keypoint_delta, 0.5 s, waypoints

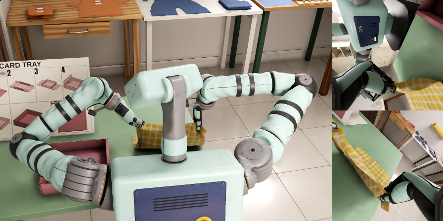R 136 834 1099, 1 97 -26, -10 26 96, 0, tips 13 33 106, 19 39 105, 2 38 105. L -70 819 1089, 54 73 42, -61 0 79, 0, tips 12 -33 105, 16 -41 105, 2 -39 106. Base. Camera 972, 2 57 82, 100 -3 0

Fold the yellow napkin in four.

R496484511499503506499502506t501516494i498491497m502495497 L493491510505492505505493504t503485494i500508496m502505497
